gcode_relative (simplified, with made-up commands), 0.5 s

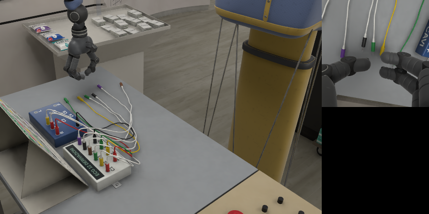R 566 -517 110, 0 2 -100, 100 4 0, 16, tips 0 -20 159, 15 18 160, -15 18 160. Base. Camera 1383 606 836, -64 -55 -54, -67 75 3

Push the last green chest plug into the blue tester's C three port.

G91 G1 X-2.8 Y-0.9 Z-20.8 A-0.6 B-0.1 C0.2 S16.1
